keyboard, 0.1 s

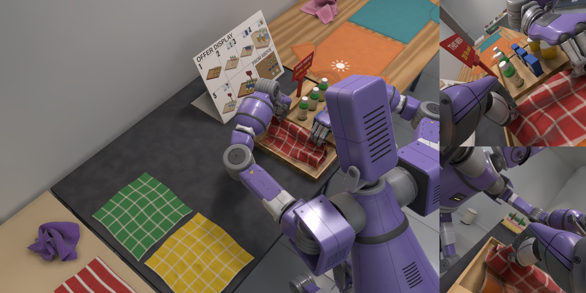R 335 1183 997, -31 88 -35, -59 -47 -66, 0, tips 17 50 123, 21 65 124, 4 55 126, -13 56 122. L 197 1176 1113, -7 99 -8, -66 -10 -75, 0, tips 16 -43 122, 20 -57 125, 4 -55 124, -12 -52 122. Base. Camera 1256, -2 77 64, 100 3 0

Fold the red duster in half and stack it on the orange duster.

R> a2 r5 s3 L> a2 r5 s3
